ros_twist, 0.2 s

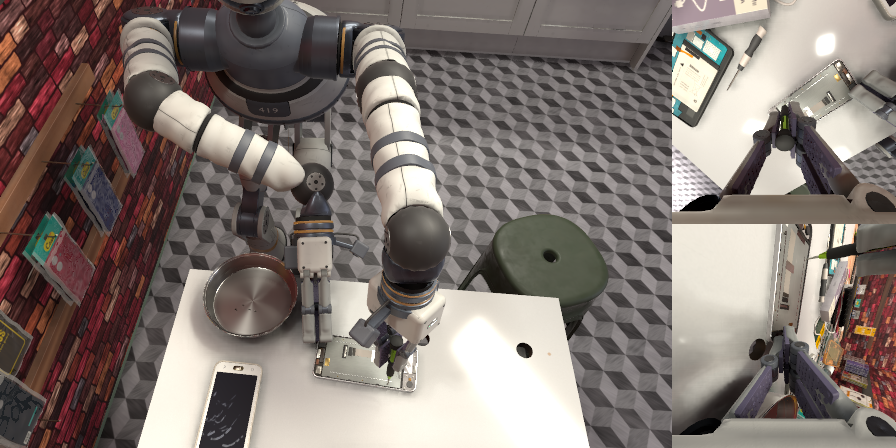R 579 156 23, 82 11 -55, 55 8 83, 0. L 633 269 90, 17 1 -98, -66 -74 -12, 11. Camera 891 196 745, -59 -3 -81, -8 100 2

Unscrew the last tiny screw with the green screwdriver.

right_twist: {linear: {x: 0.000, y: 0.000, z: 0.000}, angular: {x: 0.00, y: 0.00, z: 0.00}}
right_gripper: {position: 0.000}
left_twist: {linear: {x: -0.003, y: 0.002, z: 0.005}, angular: {x: -0.25, y: -0.01, z: 1.51}}
left_gripper: {position: 0.000}
